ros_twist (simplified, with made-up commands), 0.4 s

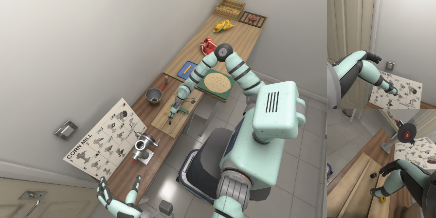R 439 -63 80, 0 0 -100, 21 98 0, 48, tips 13 9 104, 18 69 105, 4 70 105. L 370 419 515, 61 -61 -50, -77 -60 -22, 81, tips 13 10 103, 18 -89 104, 3 -89 105. Base. Camera 244 391 982, 27 -43 -86, -85 -53 0

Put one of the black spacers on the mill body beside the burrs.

right_twist: {linear: {x: 0.008, y: 0.049, z: -0.024}, angular: {x: -0.01, y: 0.00, z: 0.06}}
right_gripper: {position: 0.048}
right_thumb: {thumb_x: 0.000, thumb_y: 0.000, thumb_z: 0.000}
right_index: {index_x: 0.000, index_y: 0.000, index_z: 0.000}
right_middle: {middle_x: 0.000, middle_y: 0.000, middle_z: 0.000}
left_twist: {linear: {x: 0.000, y: -0.001, z: 0.000}, angular: {x: 0.00, y: 0.00, z: 0.00}}
left_gripper: {position: 0.081}
left_thumb: {thumb_x: 0.000, thumb_y: 0.000, thumb_z: 0.000}
left_index: {index_x: 0.000, index_y: 0.000, index_z: 0.000}
left_middle: {middle_x: 0.000, middle_y: 0.000, middle_z: 0.000}
cmd_vel: {linear: {x: 0.000, y: 0.000}, angular: {z: 0.000}}
